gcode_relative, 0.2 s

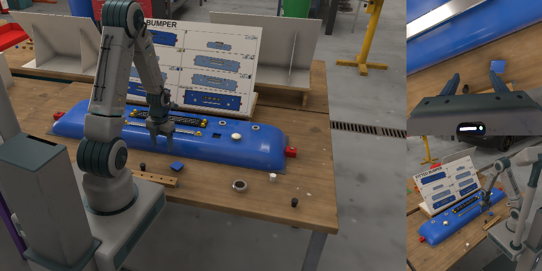R 420 32 81, 1 0 -100, -13 -99 0, 70. Base. Camera -504 -559 890, 75 33 -57, 41 -91 0

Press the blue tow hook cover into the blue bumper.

G91 G1 X-7.6 Y-36.1 Z-6.7 A-0.1 B0.0 C-3.1 S69.7
